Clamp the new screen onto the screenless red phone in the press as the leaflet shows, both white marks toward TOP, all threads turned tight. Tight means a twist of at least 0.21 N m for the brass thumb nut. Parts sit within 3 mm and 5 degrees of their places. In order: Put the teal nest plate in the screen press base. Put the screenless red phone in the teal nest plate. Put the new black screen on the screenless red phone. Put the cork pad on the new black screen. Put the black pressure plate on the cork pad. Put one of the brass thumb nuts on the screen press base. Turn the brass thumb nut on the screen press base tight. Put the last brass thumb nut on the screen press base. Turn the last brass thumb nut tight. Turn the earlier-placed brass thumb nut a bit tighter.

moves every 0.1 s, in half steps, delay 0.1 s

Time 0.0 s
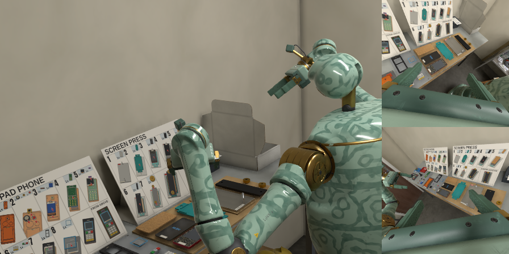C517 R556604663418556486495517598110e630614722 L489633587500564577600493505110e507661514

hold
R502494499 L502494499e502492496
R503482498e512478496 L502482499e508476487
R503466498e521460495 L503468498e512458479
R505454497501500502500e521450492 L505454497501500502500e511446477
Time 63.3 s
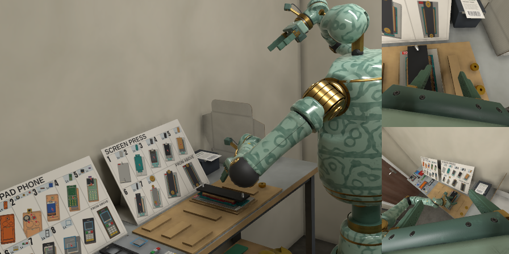C517 R567575723420556478486518597110e645583785 L521692705470576558588499547066e525645602

L537500541503536501500
L537500541503536501500
L538500538502534499500
L534500536503534501500
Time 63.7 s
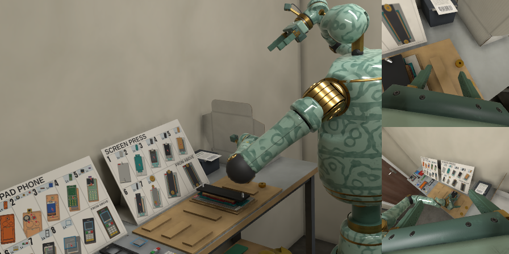C517 R567575723420556478486518597110e645583785 L529692714486575564598500522066e523644608

L532502532503530501500
L529504527502526499500
L521510520500520500500
L515516514500514500500
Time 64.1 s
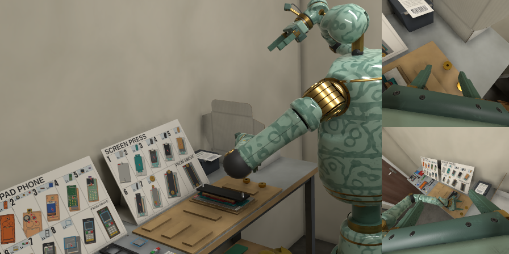C517 R567575723420556478486518597110e645583785 L535694721500574567600500500066e521642614

L508512507
L503504501
hold
hold
hold
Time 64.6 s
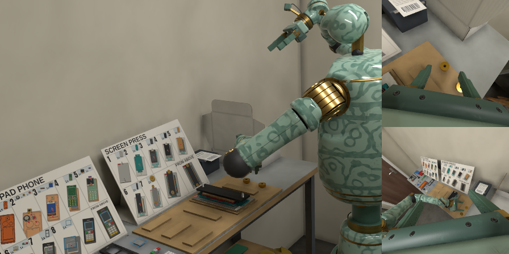C517 R567575723420556478486518597110e645583785 L537696722503574567600500496066e521643616

L502516520500500500476
L501532538
L501538538
L501538530
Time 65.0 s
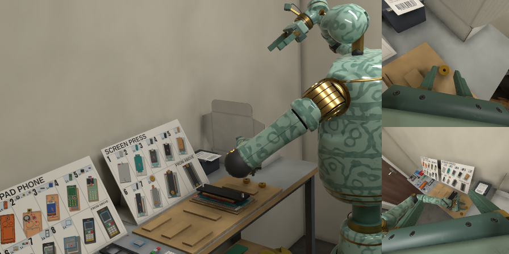C517 R567575723420556478486518597110e645583785 L537700728503574567600500496042e522644620

L502534515
L502524503
L500512500
hold
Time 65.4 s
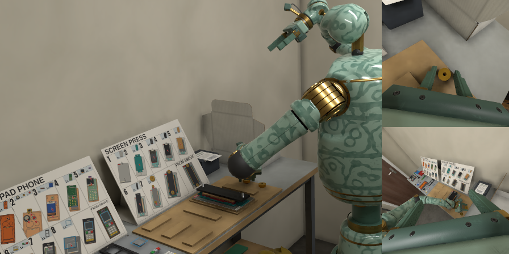C517 R567575723420556478486518597110e645583785 L537707731503574567600500496042e525648625

hold
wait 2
L502498499500500500483
hold
L500500500
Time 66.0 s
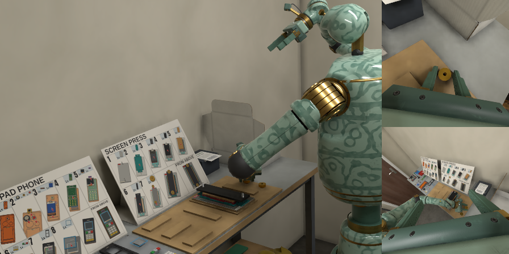C517 R567575723420556478486518597110e645583785 L537707731503574567600500496029e525648625

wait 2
L500500500500500500493
L500498500500500500504
L500484500
L500464500
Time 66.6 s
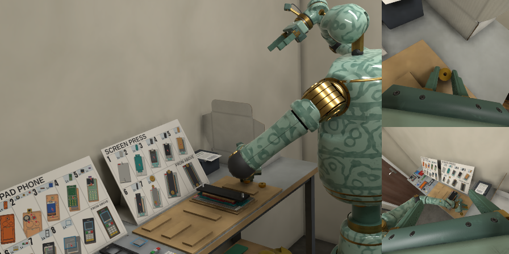C517 R567575723420556478486518597110e645583785 L537707731503574567600500496029e525648625

L496442498500498500500
L493428495500494500500e486482487
L476434486500482500500e488488479
L460450475502470499500
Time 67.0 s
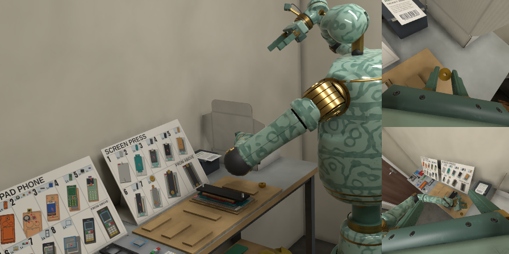C517 R567575723420556478486518597110e645583785 L535694730500574567600500500029e522644623

L451470471502464499500
L451488471500462500500
L451498471498462501500
L450500469500464500500
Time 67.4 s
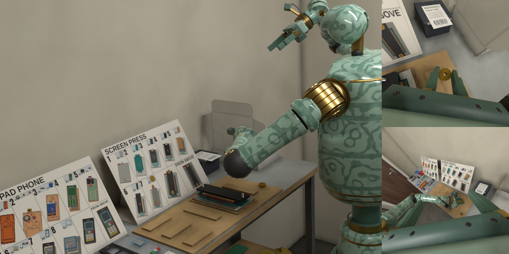C517 R567575723420556478486518597110e645583785 L525688724483574565596499527029e521643617

L449498467501464502500
L451500466498462501500
L452500468500462500500
L454500469500464500500
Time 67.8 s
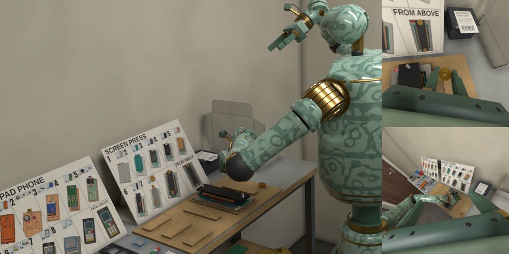C517 R567575723420556478486518597110e645583785 L514688717465574557585499552029e523645614

L457498469500466500500
L460500470498468501500
L463504473498474501500
L469508474500480500500
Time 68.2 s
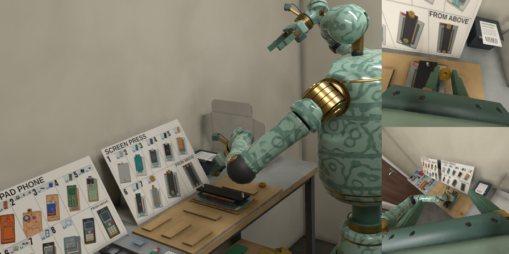C517 R567575723420556478486518597110e645583785 L504689710452574547570500572029e524646612

L474510476501488502500
L482510480
L491506489500498500500
L498502497
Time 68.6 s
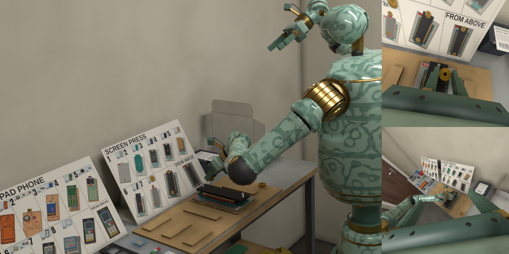C517 R567575723420556478486518597110e645583785 L499691705448574543564500577029e524646610

hold
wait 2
L497498499
L492500502
L489500502
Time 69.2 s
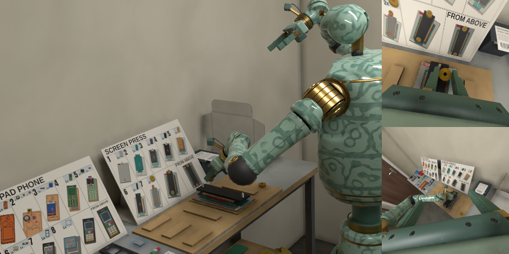C517 R567575723420556478486518597110e645583785 L499691705448574543564500577029e524646610

L489500502
L489498502
L491498501
L491500501
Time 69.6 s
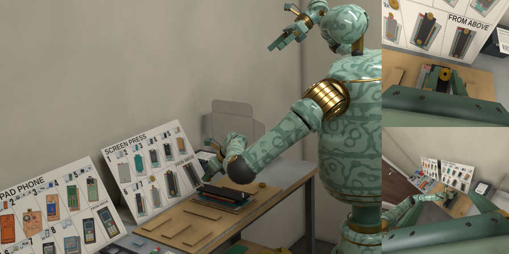C517 R567575723420556478486518597110e645583785 L496691706448574543564500577029e524646610

L489500502
L489498502500502500500
L489498502
L489500502
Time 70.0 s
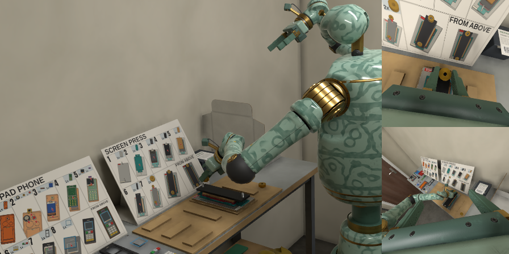C517 R567575723420556478486518597110e645583785 L494691706449574543564500577029e523645610

L491500501
L495504499
L496508498
L500510500
